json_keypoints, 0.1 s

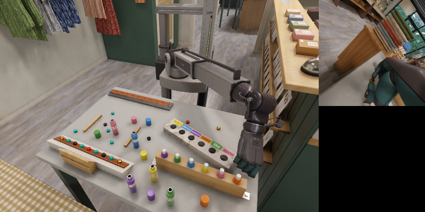R 801 432 18, 3 -20 -98, 99 17 0, 0, tips 17 35 104, 19 61 104, 6 33 78, -8 30 70, -17 31 62. Base. Camera 1221 309 581, -73 -29 -62, -34 94 -5
{"arm": {"points": [797.4, 455.9, 135.9, 791.5, 430.4, 18.4, 811.2, 433.7, 18.4], "thumb": [17.4, 34.5, 103.6], "index": [18.5, 61.0, 103.9], "middle": [6.5, 33.4, 77.8], "ring": [-8.4, 29.7, 70.4], "little": [-17.2, 31.2, 62.4]}, "base": [0.0, 0.0, 0.000]}

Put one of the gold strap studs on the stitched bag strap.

{"arm": {"points": [784.8, 436.7, 167.7, 778.4, 411.1, 50.2, 798.6, 414.4, 50.2], "thumb": [17.3, 35.5, 102.7], "index": [18.4, 58.6, 102.8], "middle": [6.4, 33.1, 78.1], "ring": [-8.7, 29.5, 69.1], "little": [-16.7, 31.4, 63.2]}, "base": [0.0, 0.1, 0.000]}
